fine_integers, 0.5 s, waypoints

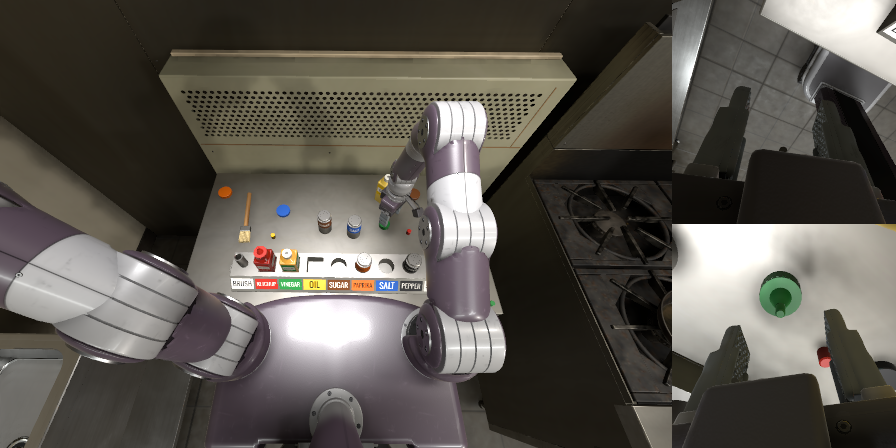R 474 -182 935, 0 0 -100, 73 -69 0, 59. L 169 456 1073, 0 -1 -100, 26 -97 1, 49. Base. Head 0 60. Camera 8 1 1693, 50 0 -87, 0 -100 0
47389,-18214,93492,-28834,-12445,69,5882,16856,45571,107308,31071,4111,-76,4935,0,0,0,11,10499

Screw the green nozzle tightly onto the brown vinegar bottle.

47812,-17450,87939,-28852,-12454,-21,5882,16965,45587,107285,31078,4108,-82,4935,2,-1,0,17,10496
